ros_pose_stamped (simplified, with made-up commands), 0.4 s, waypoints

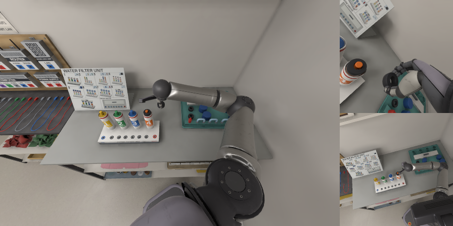R 502 -214 227, 0 -1 -100, 90 -44 0, 34, tips 13 14 104, 20 60 105, 5 62 105, -8 36 47. Base. Head -31 52. Camera 116 -41 674, 53 -32 -79, -51 -86 0
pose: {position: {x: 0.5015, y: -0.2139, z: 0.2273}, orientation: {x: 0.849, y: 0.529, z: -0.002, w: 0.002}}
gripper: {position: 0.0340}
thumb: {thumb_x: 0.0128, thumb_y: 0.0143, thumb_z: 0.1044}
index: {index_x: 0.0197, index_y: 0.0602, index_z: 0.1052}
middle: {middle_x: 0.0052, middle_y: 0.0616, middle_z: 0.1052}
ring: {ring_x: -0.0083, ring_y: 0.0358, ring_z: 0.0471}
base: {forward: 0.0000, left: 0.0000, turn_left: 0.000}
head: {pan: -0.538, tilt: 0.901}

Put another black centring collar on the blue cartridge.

pose: {position: {x: 0.5547, y: -0.0746, z: 0.2339}, orientation: {x: 0.792, y: 0.611, z: 0.001, w: 0.003}}
gripper: {position: 0.0190}
thumb: {thumb_x: 0.0133, thumb_y: 0.0262, thumb_z: 0.1023}
index: {index_x: 0.0189, index_y: 0.0543, index_z: 0.1042}
middle: {middle_x: 0.0052, middle_y: 0.0556, middle_z: 0.1028}
ring: {ring_x: -0.0083, ring_y: 0.0353, ring_z: 0.0476}
